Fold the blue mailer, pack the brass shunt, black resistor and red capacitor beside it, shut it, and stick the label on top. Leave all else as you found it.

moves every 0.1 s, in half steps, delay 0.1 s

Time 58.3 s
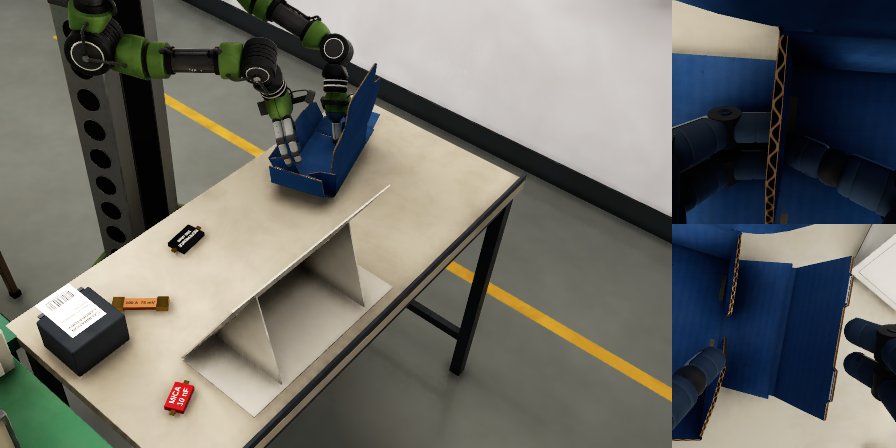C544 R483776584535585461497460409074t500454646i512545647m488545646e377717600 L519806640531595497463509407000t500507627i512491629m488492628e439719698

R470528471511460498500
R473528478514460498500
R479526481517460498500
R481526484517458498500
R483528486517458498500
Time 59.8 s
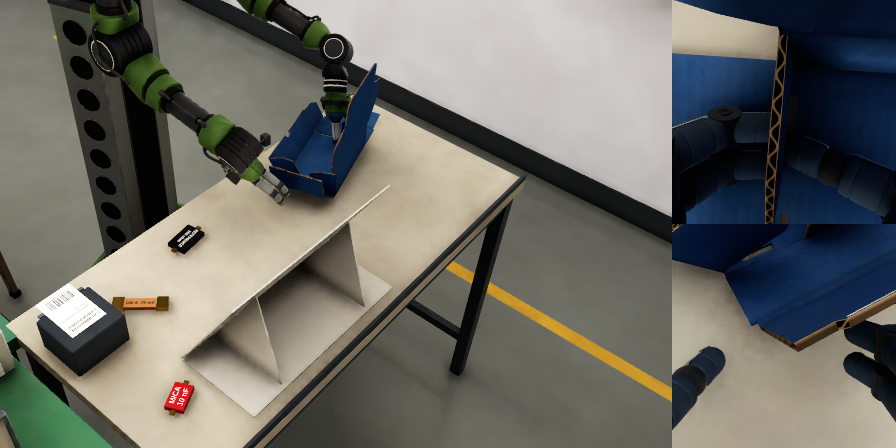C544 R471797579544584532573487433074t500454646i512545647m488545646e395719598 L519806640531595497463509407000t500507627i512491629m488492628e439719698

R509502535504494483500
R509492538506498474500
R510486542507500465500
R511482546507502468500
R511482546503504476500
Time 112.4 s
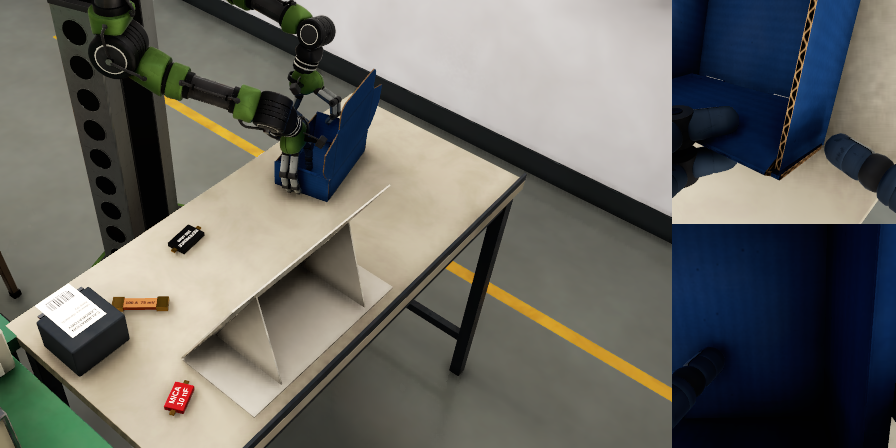C544 R490802598517598493463500407075t500454645i512546646m488545646e393719597 L500796642535583456417548526047t500532630i512468632m488468632e426718706

R491524502 Li500504500m500507499
R493510504 Li500505500m500507499
R493492504500500500500 Li500505500m500507499
R491472502t500500501 Li500505500m500507499
R493446501 Li500504500
R493418501m500498500
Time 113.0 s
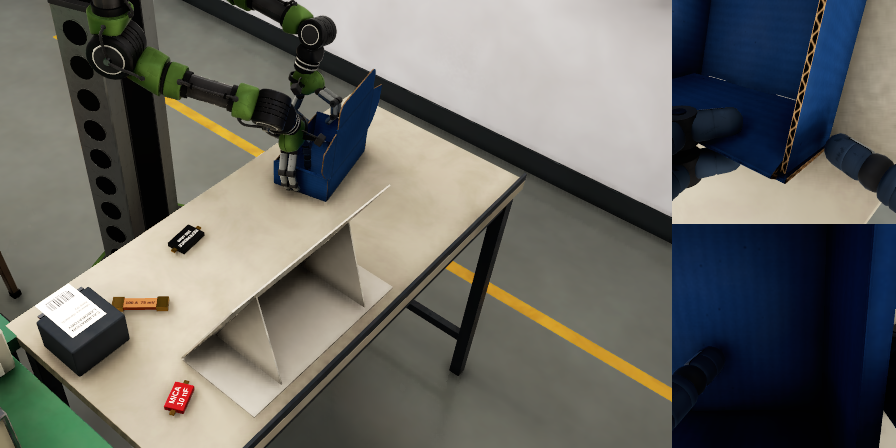C544 R489798598517598494463500407074t500454646i512546646m488543648e391719598 L501796642535583457417548526045t500532630i512470631m488469631e426719706

R493410504
R500422506502500499500t500500499m500499499
R509446511506502495500m500500499 Li500503500
R522468523511504488500
R534480534516504481500m500501500
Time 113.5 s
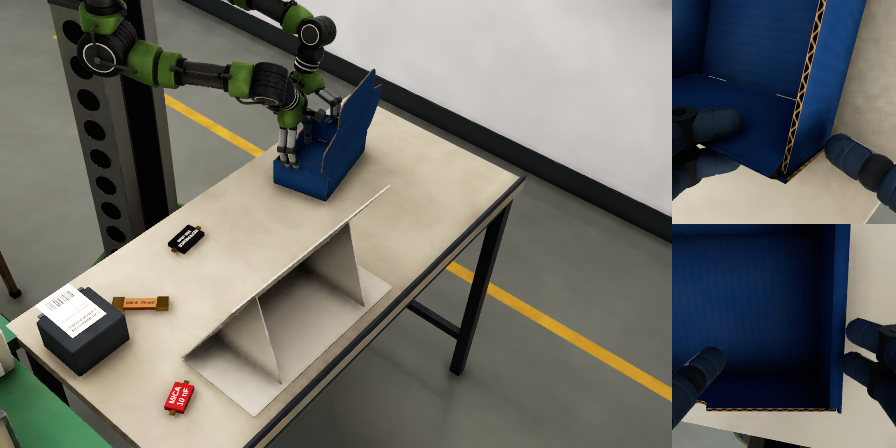C544 R490783600520598496462504408073t500454645i512546646m488543647e387719598 L500796642534583456417548526045t500532630i512470631m488469630e426718706

R545486543522506476500m500502500 Li500503500
R552488548526506472500m500502500
R554490551528508471500m500502500
R553494549526508472500
R547504542522506476500
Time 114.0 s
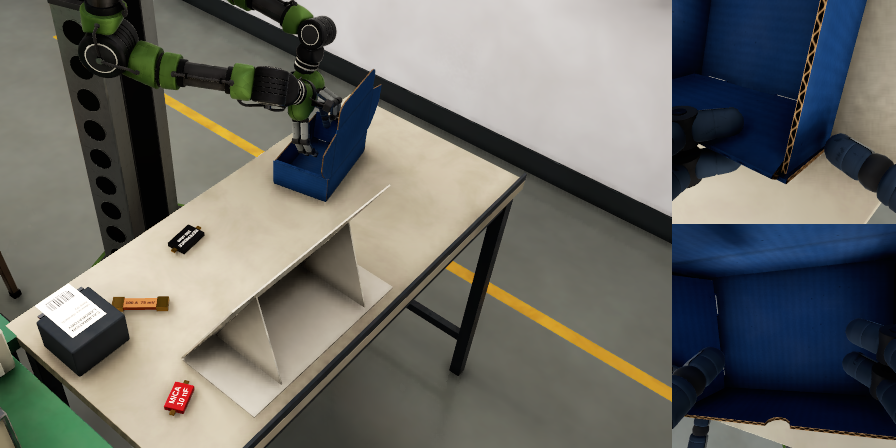C544 R501780611539591512461529413075t500454645i512546646m488545647e388719598 L500796642534583457417548526045t500532630i512470631m488470630e426718706

R539518530516506481500 Li500502500
R536538517511504488500
R529550509
R518538503
R508518501500500497500
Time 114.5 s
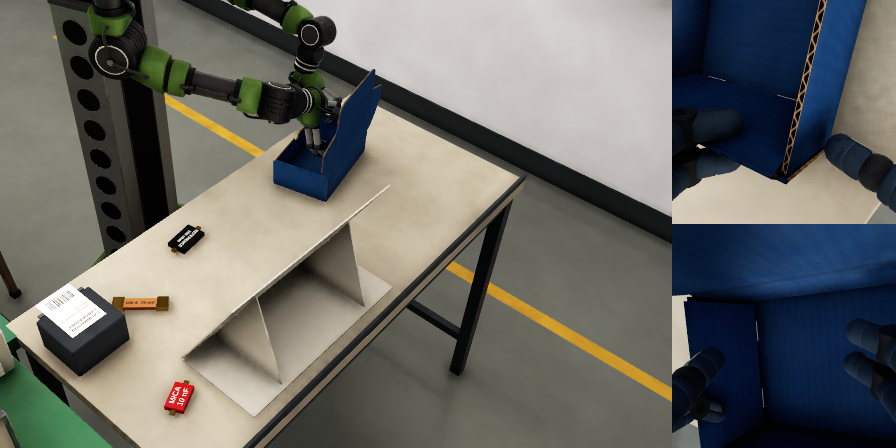C544 R509787615547586518461539416075t500454645i512546646m488545647e394719597 L500796642534583457417548526045t500532630i512470630m488470630e426718706

hold
hold
R498500501
R498504501t500495501i500505501m500505500
R497512500t500486501i500513501m500514500
R497518500500502500500t500480500i500521500m500520500
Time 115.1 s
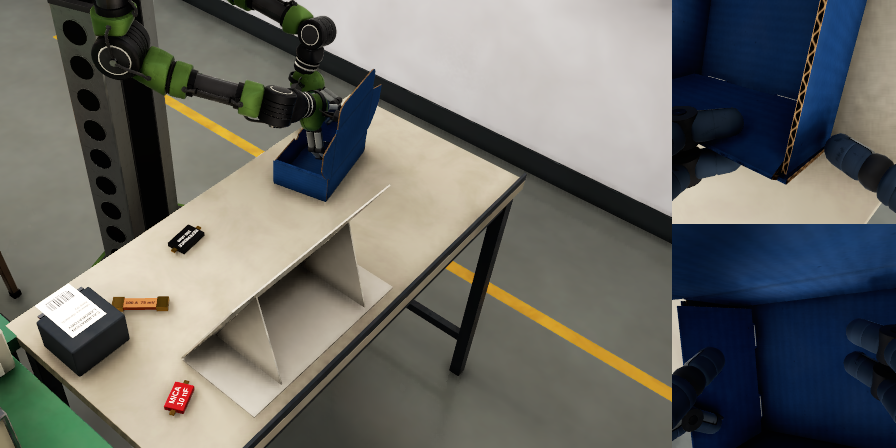C544 R509788615548586518462539416080t500451646i512549647m488548647e394719597 L500796642534583457417548526045t500532630i512470630m488470630e426718706

R497524500t500482499i500518499m500518499 Li500501500
R498526501i500511499m500511499
R498528501 Lm500505501
R498528501
R498530501498500501500 Li500501501
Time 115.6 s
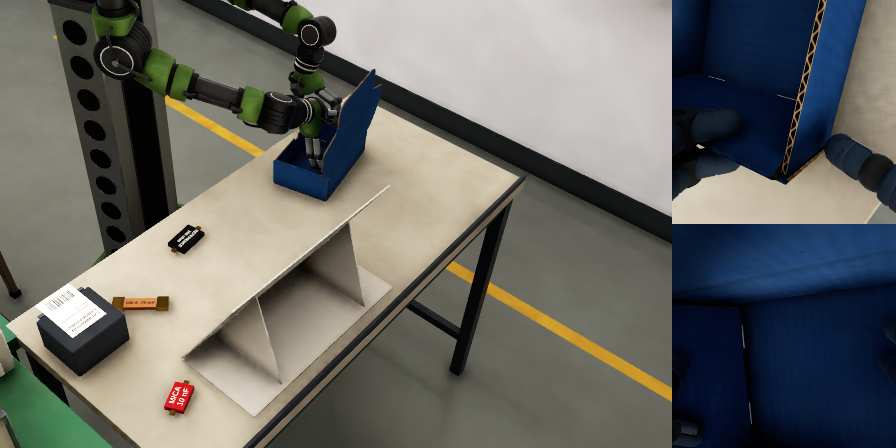C544 R509793615548586518461539417121t500430645i512569646m488568646e396719597 L500796642534583457417548527045t500532630i512470630m488469630e426718706

R500528503493500504500
R500532506487500506500
R499534508482498510500 Li500502500m500506500
R501536510481498511500m500503501
R502536511481498511500m500505500
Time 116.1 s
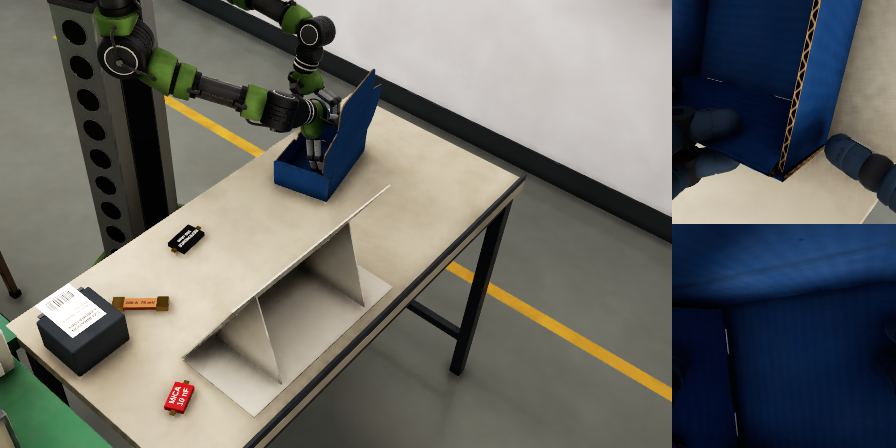C544 R509796616544589508459528413117t500433646i512569646m488565647e398719597 L500797642534583457417548527045t500532630i512469631m488469631e426718706

R501536510481500511500t500495499m500507500 Li500502500
R498534510484500509500m500509499
R497530505t500492498
Rt500490497m500511497 Lm500503501
Rt500489497m500510497 Lm500502501
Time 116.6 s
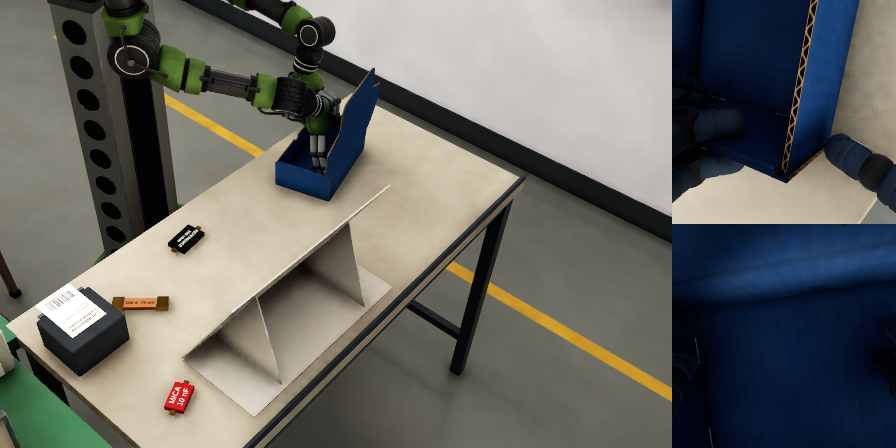C544 R510799617538592494457511410116t500435647i512569646m488567648e402719598 L500797642534584457417548527043t500532630i512471630m488472630e426718706

Lm500500502
Rt500489496 Li500500501
Li500499501m500499502
Rm500498501 Lm500498502
Rt500491496m500495502
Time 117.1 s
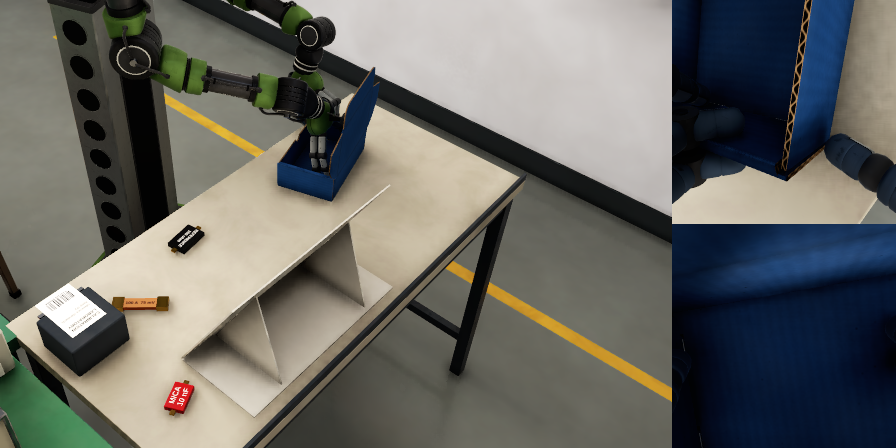C544 R510800617537593493457510410126t500431646i512569646m488577644e402719598 L500797642534584457417548527043t500532630i512470631m488472630e426718706

Rm500493503 L500506500498498504500m500497503
Rm500492503 L497496497494488511500
Rm500491504 L493482492487478519500m500496503
Rm500489504 L492472491482470526500i500500499
Rm500488505 L492464488478466527500
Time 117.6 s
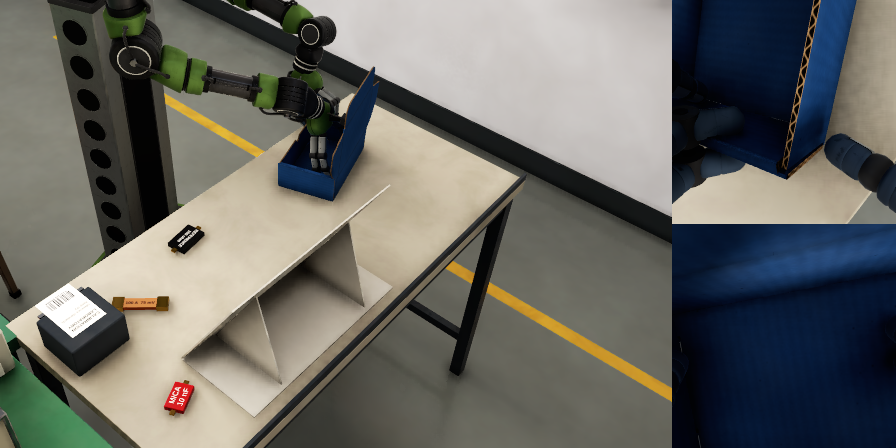C544 R511799616537593493458510410126t500429645i512569646m488575644e402719598 L498796642531585458411542518043t500532630i512471632m488473631e426719706

Rm500487505 L497466490474464528500m500494501
Rm500487505 L499470493469462529500i500497498m500493501
Rt500492497m500487505 L502476496465458533500m500492501
Rm500488504 L503482497462456533500i500497498m500492501
L504488499465462527500i500494499m500492503
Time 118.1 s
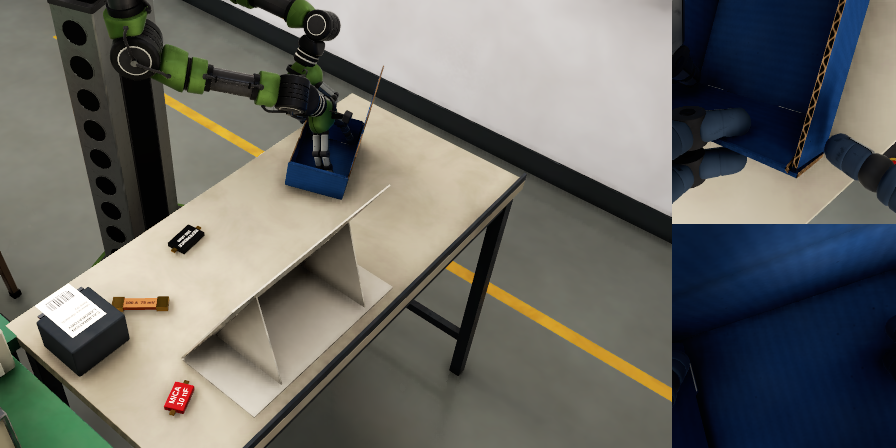C544 R511799616537593493459509409125t500428645i512569646m488570647e402719598 L497791641526585455404525492044t500532630i512473630m488468631e425718705

Rm500489503 Lm500497501
Li500499500m500502499
Rt500496498 Li500501501m500504499
Rt500497499 Lt500500499
Rt500498499m500489503
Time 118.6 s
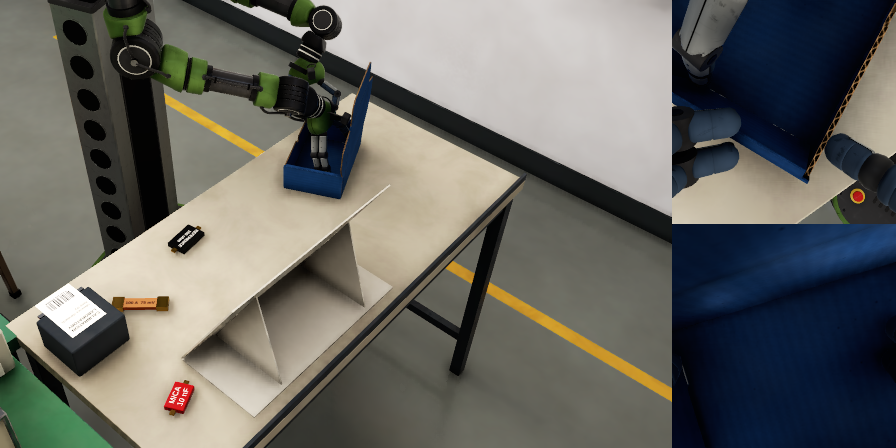C544 R511799616537593492458509410126t500426644i512569646m488570647e402719598 L497790641525583450403517481046t500532629i512469631m488468631e424718705

Rt500499500
Rt500500501 Lm500501499
Rt500501500m500488503 L498500501
Rt500501500
Rt500501500
Rt500501500
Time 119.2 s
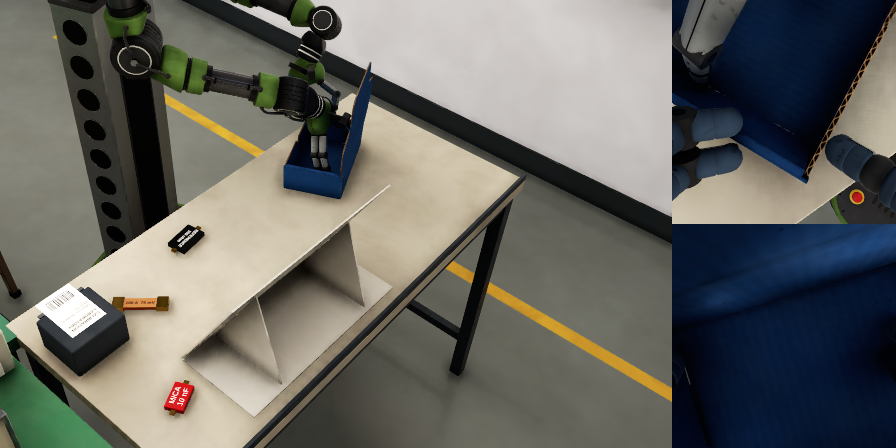C544 R511799617537593493458510410125t500428645i512569646m488570646e402719598 L497790641525583449403517481045t500532629i512469631m488469630e424718705

hold
Rt500501500
Rt500501501m500487504
hold
L494500500497494500500
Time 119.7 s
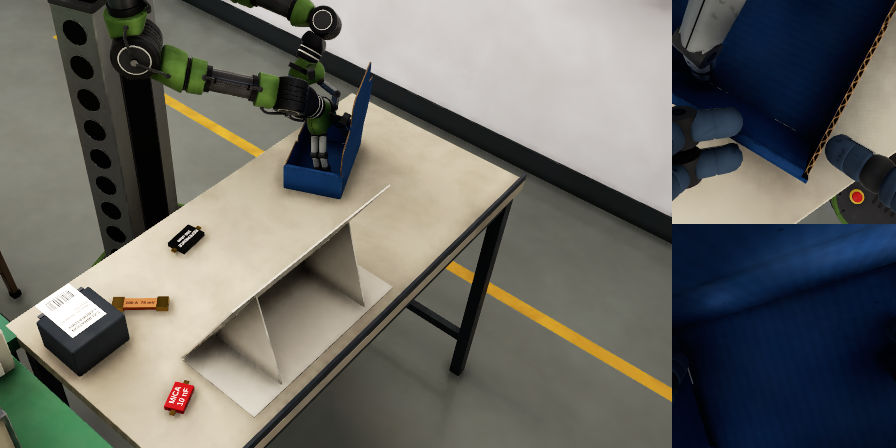C544 R511799616537593493458510410122t500430646i512569646m488570646e402719598 L497790641525583450403517481045t500532629i512469631m488470630e424718705

L484500500494480500500
Rm500486504 L479502500490472498500
L483506502488478495500
R488518505t500499499 L492512499488490495500
R488518508510496499500 L497514500492498497500
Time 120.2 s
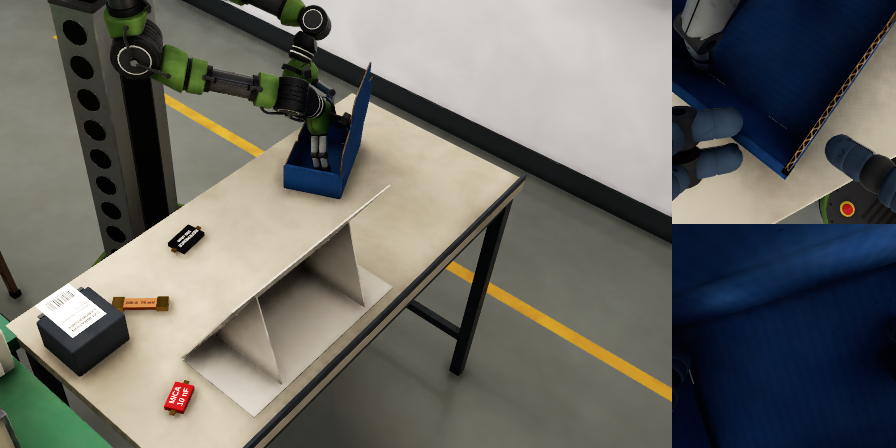C544 R510799617537593493458510410121t500431646i512569646m488569646e402719598 L495790641533579448407517467045t500532629i512469631m488469630e417717708

R489518512510492499500t500498499 L499516498
R489518512510490499500m500486504 L499516498m500500501
R490516513511490498500
R490516513511492498500 Lm500501502
R489516515511492498500t500498500m500482505
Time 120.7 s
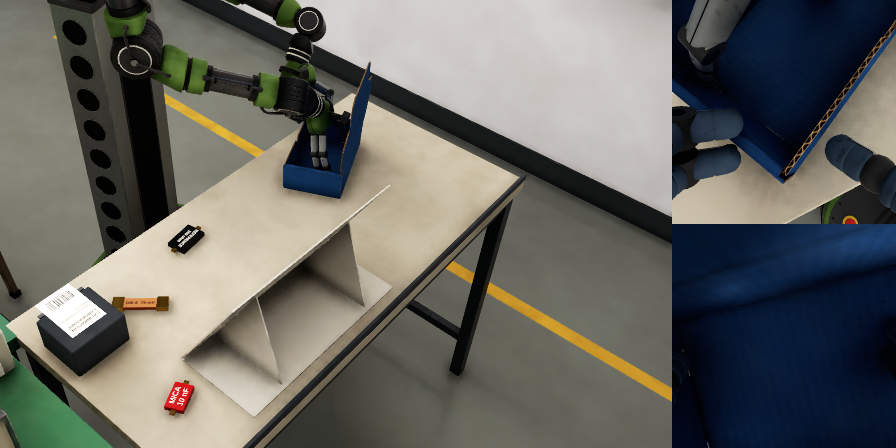C544 R510799618537593495464510407124t500430645i512569646m488573646e403719598 L495791641535577446408519467045t500532629i512470629m488469629e417717708

R489516515510492499500 Li500499502
R489516515509492498500m500479505
Rm500479505 Lm500502503
Rt500496498m500479505 Li500499502
Rt500495498m500479505 Li500499502
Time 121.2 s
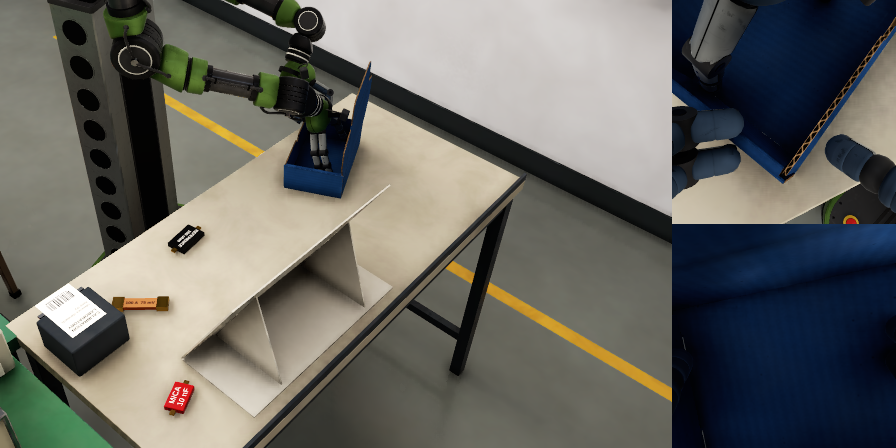C544 R509799620538592497469509406120t500432647i512569646m488570646e403719598 L495791641535577447408519467045t500532629i512470630m488469629e417717708

Rt500494498 Li500498502m500502503
Li500498502
Rt500494497 Lm500502503
Rt500494497m500483504 Li500498502
Lm500503503
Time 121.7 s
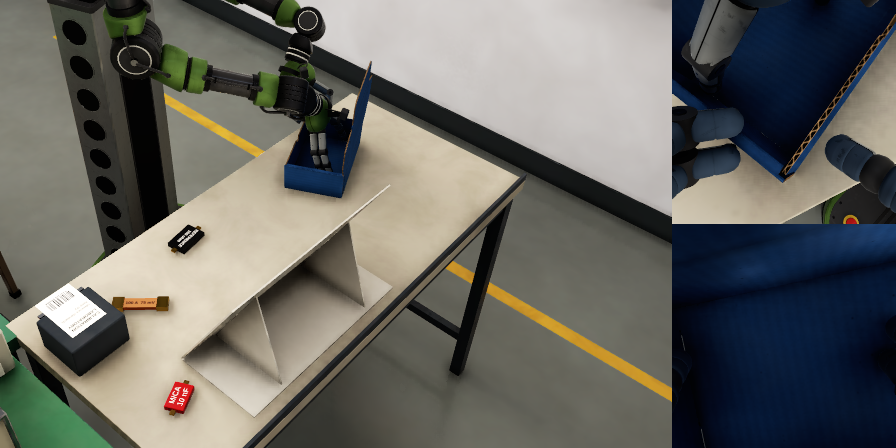C544 R509799620538593496469509405120t500431645i512569646m488567647e403719598 L494791641535577447408519467046t500532629i512470631m488468630e416717708

Rt500494498m500484504 Li500498502
Rt500494498m500485504 L497510500502500506500m500503503
L497506503505498506500
Rt500494498 L495508504508496509500m500504503
R494520505510500499500t500494498m500486504 L498518504509496508500i500498501
R495520507508498501500m500488503 L497528503509498508500
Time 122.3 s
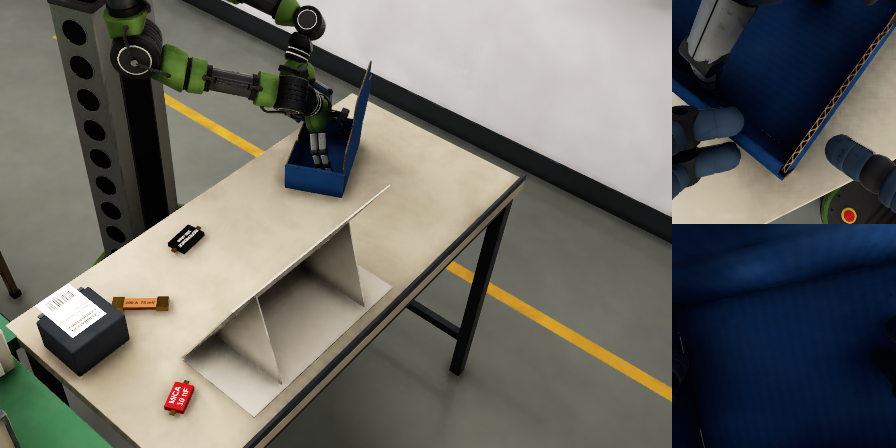C544 R509799620538593496469509405121t500429645i512569646m488566647e403719598 L494791641535580451408519466045t500532629i512470631m488468632e417717708

R497522508506498500500 L497536503i500497501m500504501
R497522508504500502500m500489503 L497540503504498507500
R497522508504500502500t500496499 L497544505502498509500m500505501
R497522508504500502500m500490503 L495544507505498512500i500496504
R498522507504500502500 L494540505513498515500i500495505
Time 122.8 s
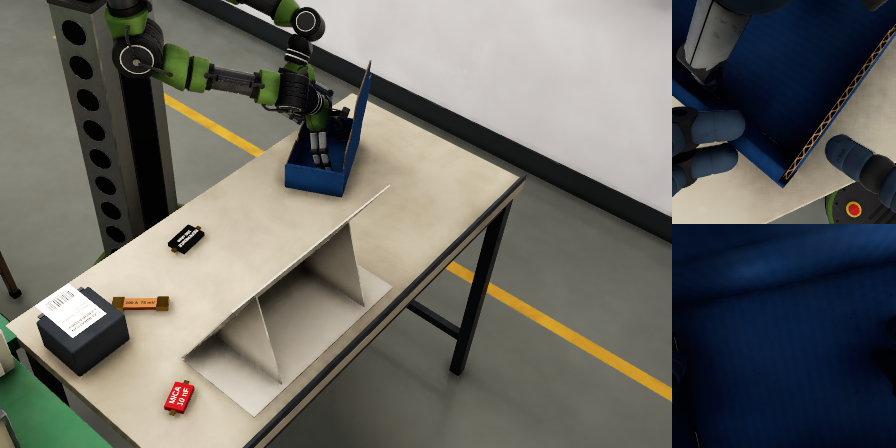C544 R509800621536593493469505405122t500429645i512569646m488566647e404719598 L495792642536581454409521465046t500532629i512472627m488466631e418717709

R497522505504500502500t500497499m500491503 L495536504517498517500i500494506m500508502
R498522504504500502500m500492503 L495532504520496520500i500493507m500509501
R497522503 L495524504i500493508m500510500
R497522503506500500500m500493503 L495512504503498513500m500510499
R496520501507500499500m500493502 L495504504492502507500i500492509m500511498
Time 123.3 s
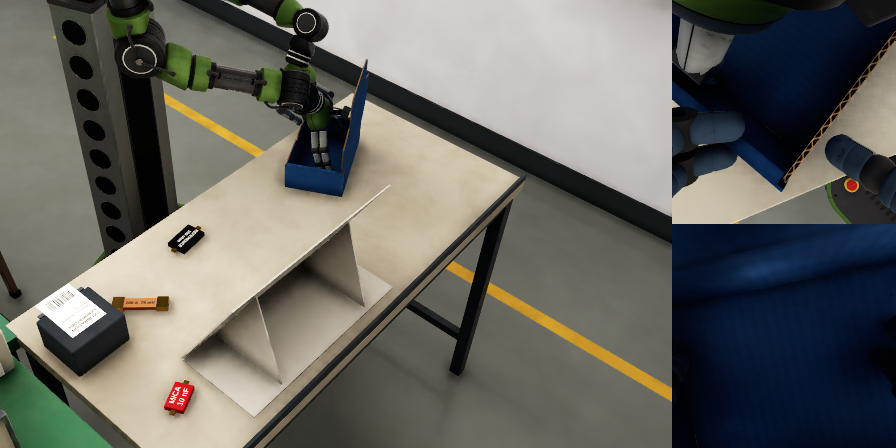C544 R509800622535593490469502405121t500430646i512569646m488567648e405719598 L494793642533587464408521465046t500532629i512471628m488466634e420718708

R496518498510500497500 L497498505484504503500m500511497
Rm500494502 L498496504484504500500i500491507m500511495
Rm500494502 Li500490506m500511495
R494518500511498498500m500495502 Lm500511495
Li500489503m500510496
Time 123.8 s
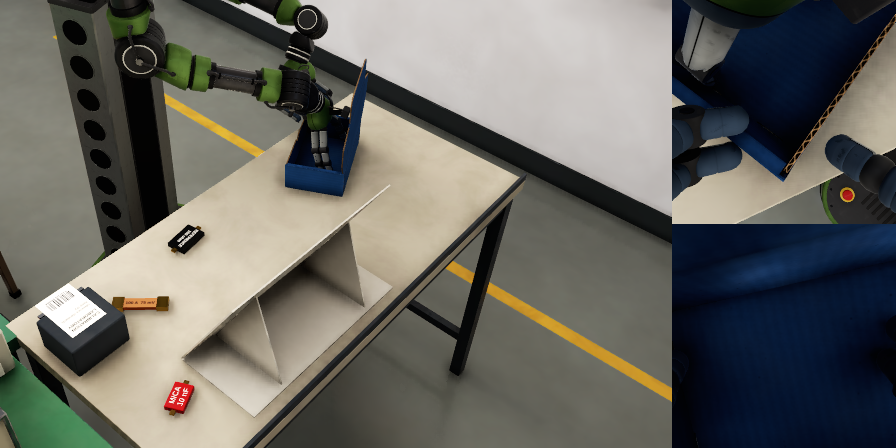C544 R509800622535593491468503405122t500429646i512569646m488567647e404719598 L494791642533584457408519466044t500532629i512472634m488470631e418717709

Rm500496501 L502504499i500488501m500509496
Rt500497498
Li500491500
Rm500496502 Li500493499m500505498
Rt500497499m500497502 Lm500504499
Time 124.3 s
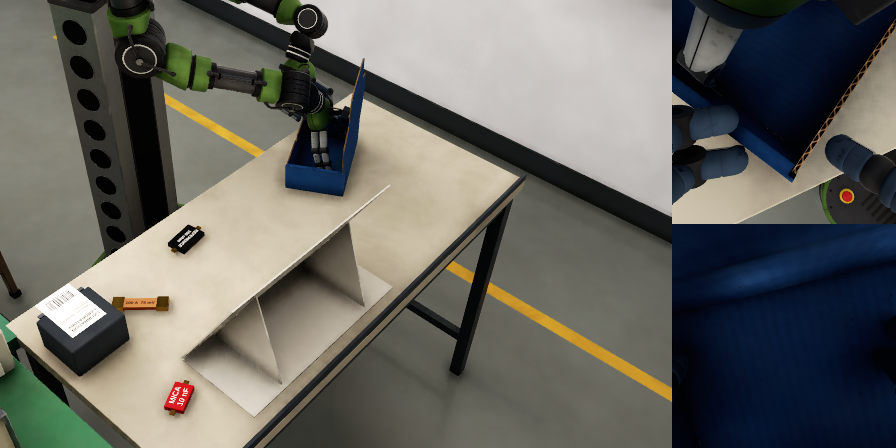C544 R509800622535593491469503405122t500430645i512569646m488568647e404719598 L494791642533584457408518466045t500532629i512466633m488473629e418717709

Lt500502501i500493500m500501501
R493506498504500499500 L501496502t500510513i500484512m500490515
R490492495500500500500m500497502 L503482503500500503500t500511514i500483515m500487519
R485466492 L494462508501496504500i500485514m500487516
R478434487t500498500m500501500 L479446510501492507500t500504505i500493508m500492508
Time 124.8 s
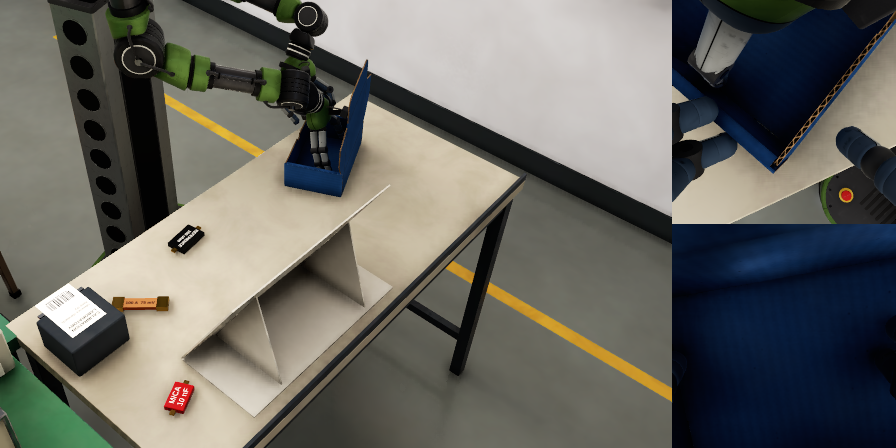C544 R508799621535593490469502405123t500428644i512569646m488565648e402719598 L494788643532584457408517465072t500543642i512447646m488460646e417717709

R470412489t500501501m500503499 L463442519502484509500i500507501m500497501
R464404494t500503501m500503498 L454454526503474510500i500511498m500499497
R462408496500500500500m500503498 L451470532503466513500i500509497
R462418493 L455480534505462515500i500504498
R453440480501500504500 L458486534504462517500
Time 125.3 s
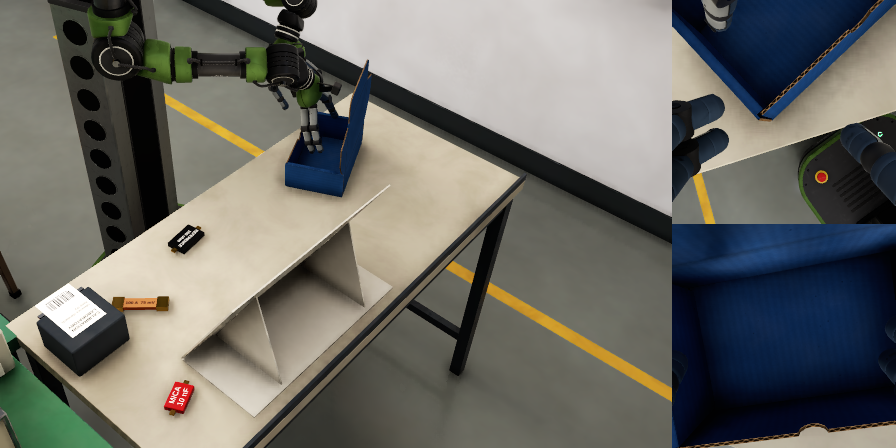C544 R501779619535593491469503405122t500430645i512569646m488569647e391719596 L485779649532588466415511448071t500545645i512457646m488457646e406713715

R445462463501502507500 L458488534506462516500
R430480447501502510500 L456488535506462516500
R418490433500502513500 L456488535506462516500
R410494427502504514500 L456488535506462516500
R408494424502504514500 L456488535505460515500
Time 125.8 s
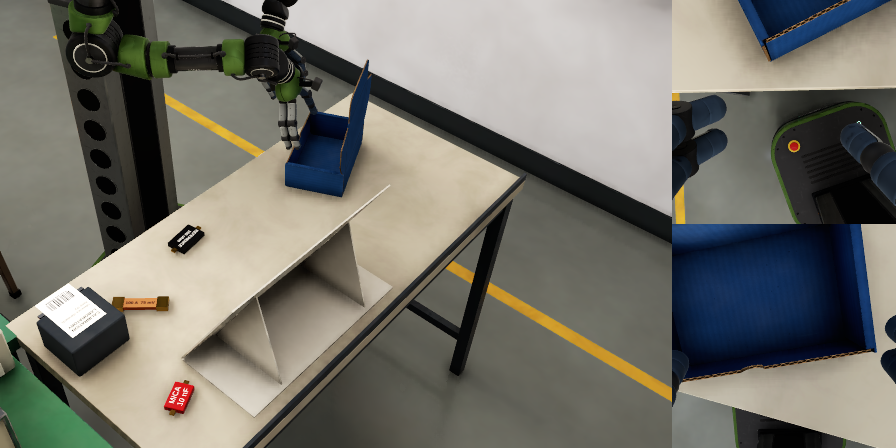C544 R485774607528596492467502406122t500430645i512569646m488569646e378717598 L476776657529593479433504426071t500545645i512457645m488457646e396708720

R408496424502504514500 L456488535505460515500
R411496424500502513500 L456488535504462517500
R432498442501502510500 L458488534504462517500
R463498469 L458488534506462516500
L470492526505470512500
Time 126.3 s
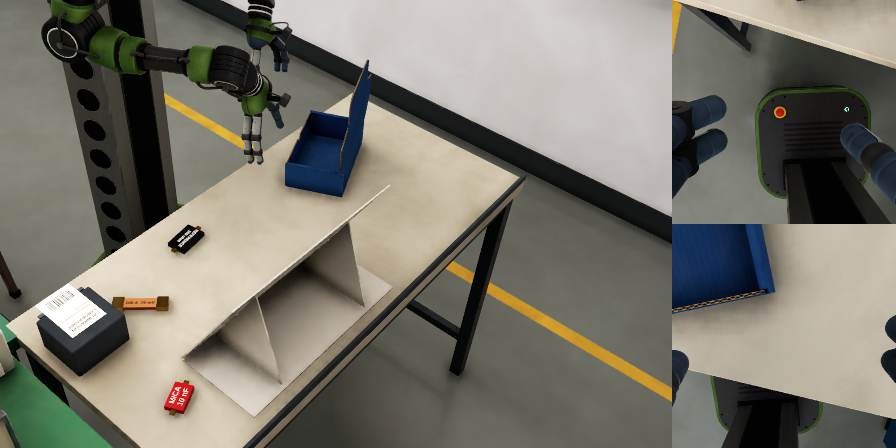C544 R468773594520598493465501406122t500430645i512569646m488569646e369715605 L466773665521597490458500409071t500545645i512457645m488457646e387702726

R497500497 L483496514
hold
hold
hold
hold
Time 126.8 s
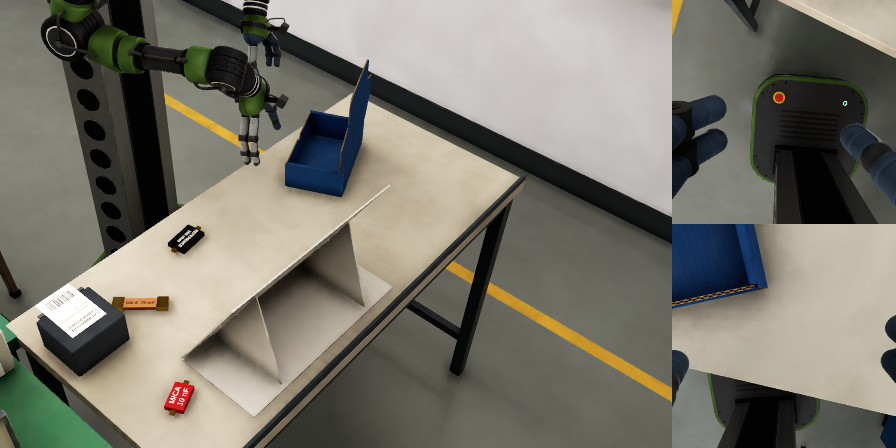C544 R468773593520598493465500406122t500430645i512569646m488569646e369715605 L464773667519598493465500406071t500545645i512457645m488457646e385700727

hold
R502500499
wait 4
Lt500506502i500494502m500494502
Lt500515503i500483503m500483503
Lt500525501i500479502m500479502
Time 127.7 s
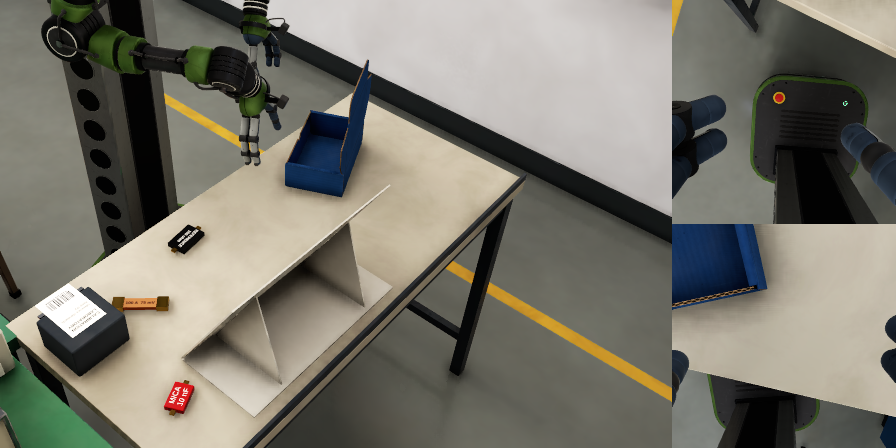C544 R468773593520598493465500406122t500430645i512569646m488569646e369715605 L464773667519598493465500406078t500548646i512453647m488453647e385700727

Lt500523499i500481500m500481500
Lt500515498i500485498m500485498
Li500490498
Li500495499m500495499
hold
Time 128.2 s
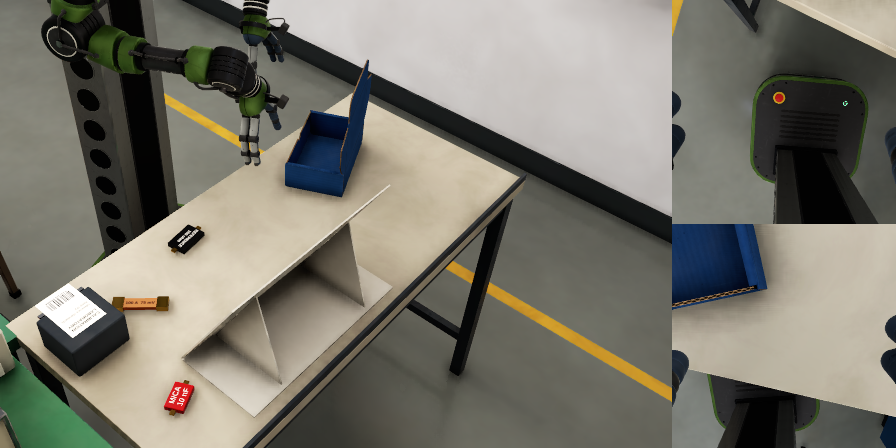C544 R468773593520598493465500406122t500430645i512569646m488569646e369715605 L464773667519598493465500406126t500575645i512427646m488427647e385700727

Rt500499500m500501500
Rt500493498i500507498m500507498
Rt500481491i500519492m500519492
Rt500473485i500528486m500527486
Rt500475484i500525485m500525485
Rm500516489
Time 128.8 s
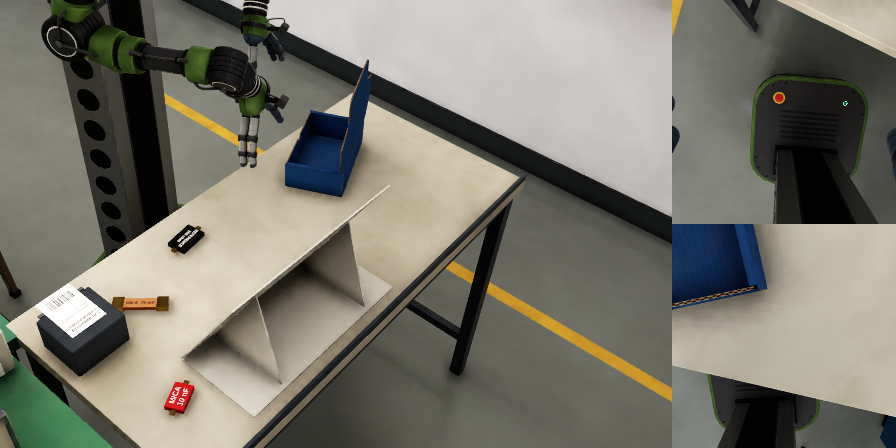C544 R468773593520598493465500406126t500403632i512595634m488595634e369715605 L464773667519598493465500406126t500575645i512426646m488426647e385700727

Ri500507494
hold
hold
B502499498
B509496490
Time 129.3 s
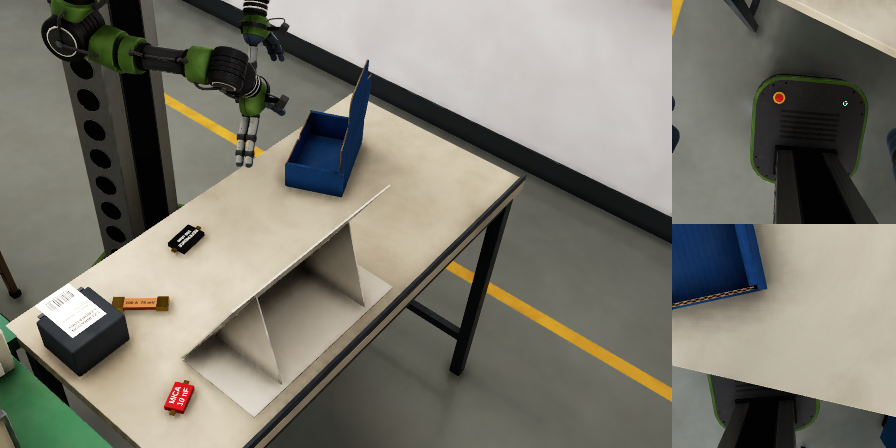C544 R468772593520598493465500406126t500397627i512602629m488602629e369715605 L464773666519598493465500406126t500575645i512426646m488426647e385700727

B522491477
B535486462
R509506489 B545481451
B551477444
B554476442
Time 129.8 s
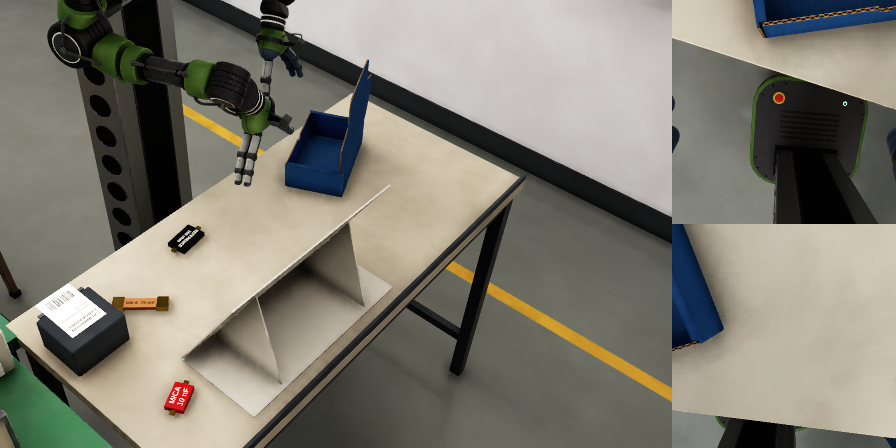C544 R473773568518598490452500413126t500397627i512602629m488602629e377715594 L480773641518598490451500413126t500575645i512426646m488426647e411701712

B552477443
B546479448
B538483457
B527489470
B513495485
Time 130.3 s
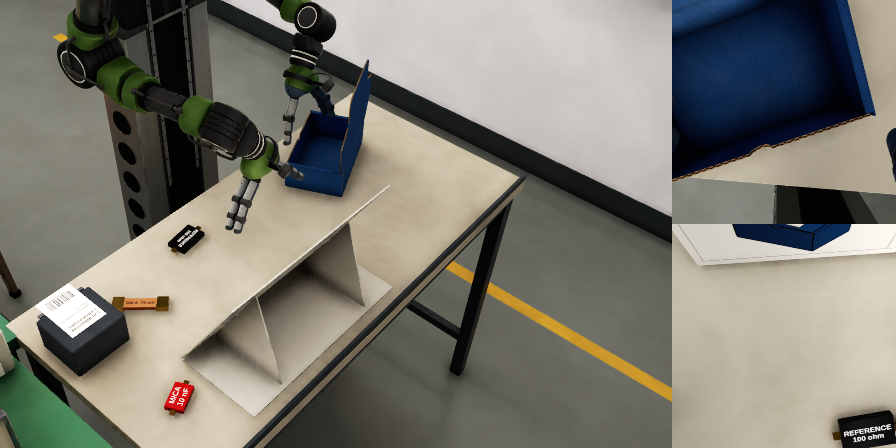C544 R474773536516598487437501422126t500397627i512602629m488602629e383715581 L493773607516598487437500423126t500575645i512426646m488426647e438700691

hold
hold
hold
hold
hold
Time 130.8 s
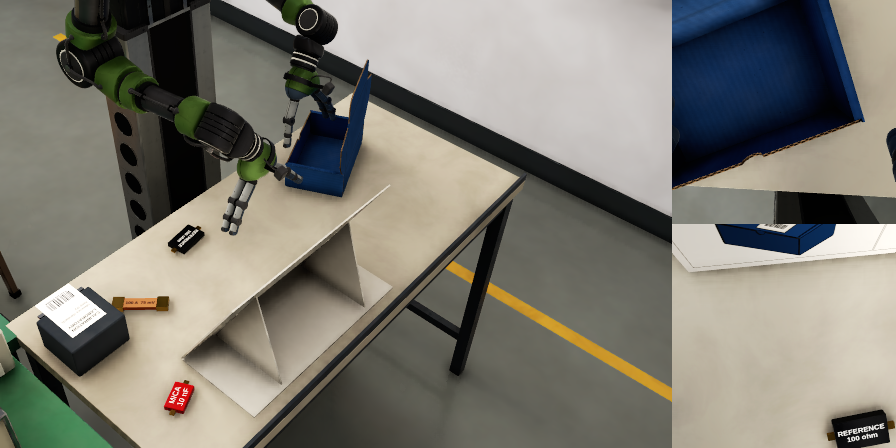C544 R473772537516598486436500423126t500397627i512602629m488602629e383715580 L493773608516598487436500423126t500575645i512426646m488426647e439700690

hold
hold
hold
hold
B499500498
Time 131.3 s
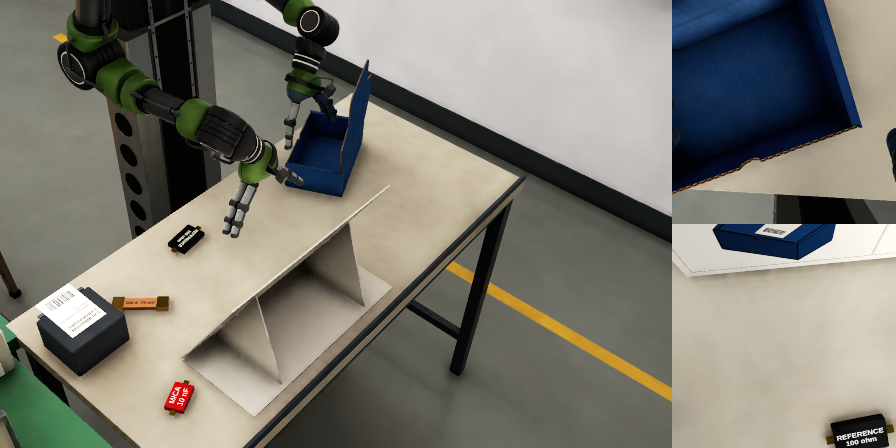C544 R474773536516598487436500423126t500397627i512602629m488602629e384715580 L494773607516598487436500423126t500575645i512426646m488426647e439700690

B492503489
B484507478
B481508474
B487505483
hold
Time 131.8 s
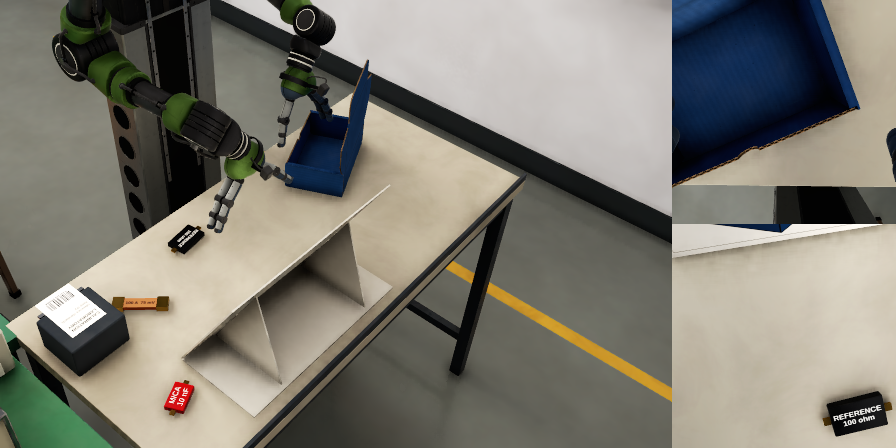C544 R464772540516598486432500427126t500397627i512602629m488602629e378715589 L489773609515598486431500427126t500575645i512426646m488426647e440700695

hold
hold
hold
hold
hold
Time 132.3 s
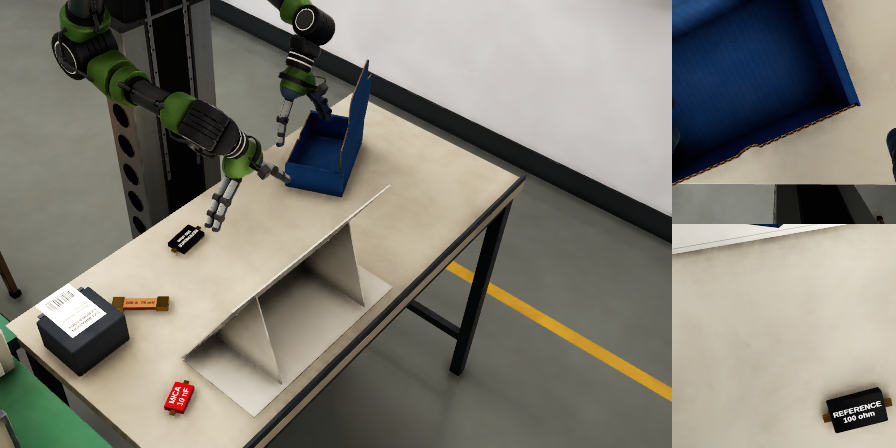C544 R465773538515598486432500427126t500397627i512602629m488602629e378715589 L490773608515598486431500427126t500575645i512426646m488426647e440701695

hold
hold
hold
hold
hold
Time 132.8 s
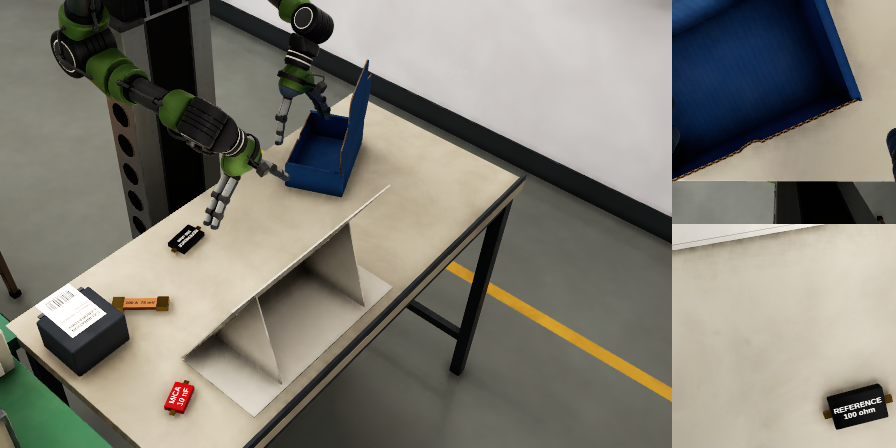C544 R465773539515598486432500427126t500397627i512602629m488602629e378715589 L489773609515598486431500427126t500575645i512426646m488426647e440700695

hold
R487504503501512502500t500507504i500493504m500493504 L506460482501500507500t500494500i500506500m500506500
R476508505503526500500t500513509i500487508m500487508 L510420462500498513500t500488500i500512500m500512500
R467512505504536502500t500513509i500487509m500487508 L515392447502498517500t500488500i500512500m500511500
R466514503504538502500t500512509i500488509m500488508 L515386444501498520500t500489500i500511500m500510500
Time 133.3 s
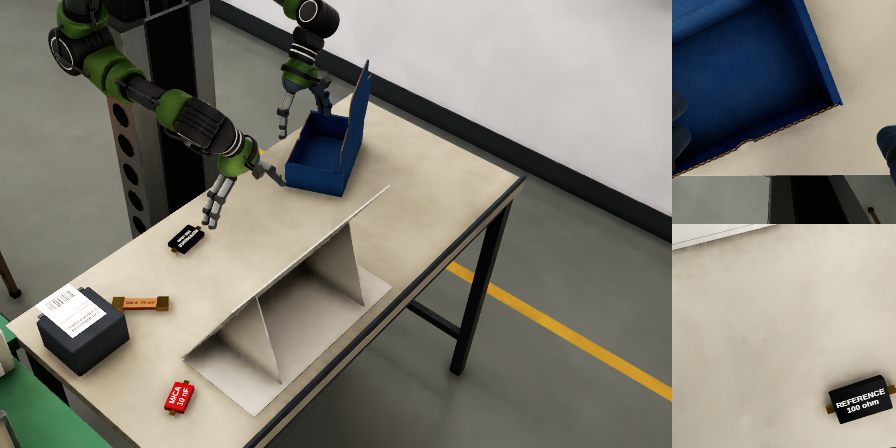C544 R462774540513598486423501436126t500408634i512591636m488591636e375713592 L491762604509599486432496427110t500564646i512437647m488437647e443704691

R464516504504538502500t500512509i500489508m500489508 L517386443501498520500t500489500i500511500m500510500
R464514504504538502500t500512508i500485508m500488508 L517386443501496520500t500489500i500511500m500510500
R466514506504538502500t500514506i500484506m500487507 L523388444504492520500t500489500i500511500m500510500
R466514506504538502500t500516503i500486503m500486504 L531392444506488519500t500489500i500511500m500510500
R467514505504538502500t500512501i500490501m500487502 L543406449509482519500t500489500i500511500m500511500
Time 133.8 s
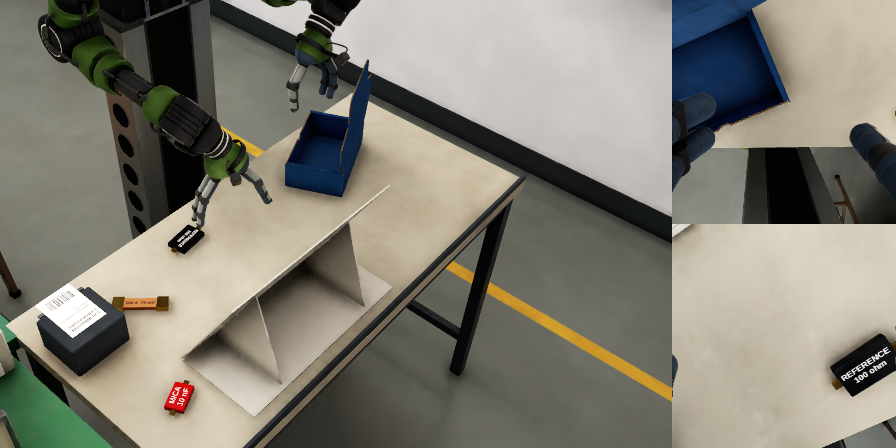C544 R454777541507599486408501461126t500429646i512570646m488573646e369710598 L495737591495599488437488424078t500548646i512454647m488452647e458715673

R466514506504538502500t500511500i500488500m500488500 L553424454512474516500t500489500i500512500m500511500
R466514503504538502500t500511500i500488500m500489500 L564450464516468513500t500488500i500512500m500511500
R464514504504538502500t500511500i500488500m500489500 L567472474518464508500t500488500i500512500m500512500
R466514506504538502500t500511500i500488500m500489500 L569496485520462504500t500489500i500506500m500512500
R464514507504538502500t500511500i500488500m500489500 L573514495520462501500t500494500i500506500m500506500
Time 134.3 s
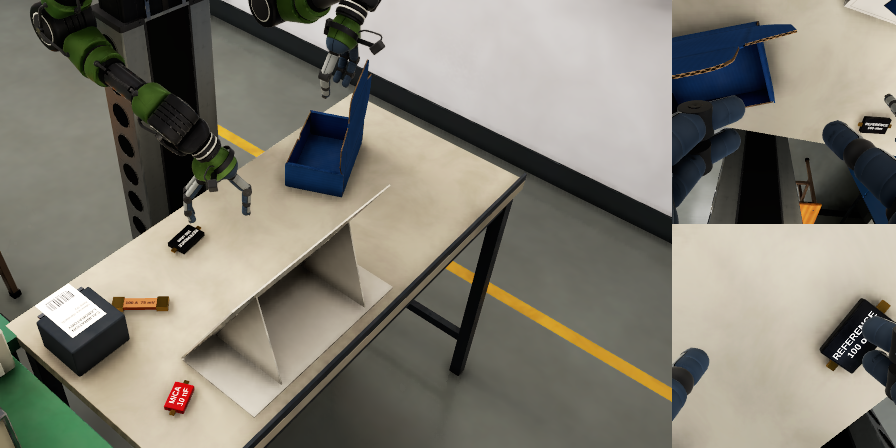C544 R446781542502599489401501490090t500446646i512552647m488554647e365707603 L509726583487599498458492410043t500530646i512470647m488469647e473719654

R464512507504536502500t500511500i500488500m500489500 L582530506519464497500t500497500i500505500m500506500
R463514506504536502500t500511500i500495500m500488500 L591544517516470494500t500494499i500506499m500505499
R464514504504538502500t500504500i500495500m500495500 L596556531510486487500t500499500i500502500m500503500
R464514504503538503500t500504500i500496500m500495500 L590562544503504482500m500501500
R466514506503538503500t500504499 L576560551495520478500t500502500
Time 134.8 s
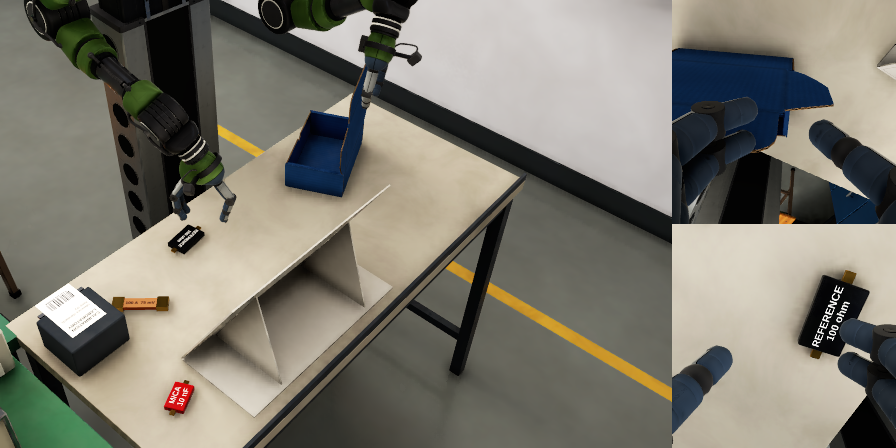C544 R438784543498600492402499519065t500458646i512541647m488541647e361703607 L529736588492600506474503404034t500525646i512475647m488475647e477719650

R466516506504538502500t500513498i500491499m500490499 L559554553490532479500
R464520507504536502500t500504500i500497500m500497500 L544548552487536479500
R464526504504536502500t500497500i500501500m500501500 L537546550487538482500
R469544503503532503500m500503500 L535542547487538482500
R473556502501526502500t500496500 L535542547487538482500
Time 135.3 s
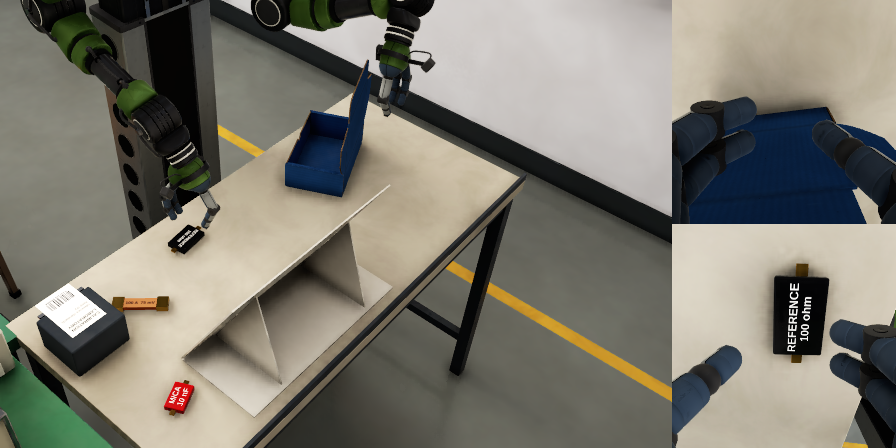C544 R431789544495600497411497545058t500462645i512537646m488537647e360701609 L540748599507600496450500413035t500526646i512475647m488475647e472719653

R483544502500516500500 L535542547487538482500
R493522501500508500500 L534540542487536485500
L523528530491526489500
hold
hold
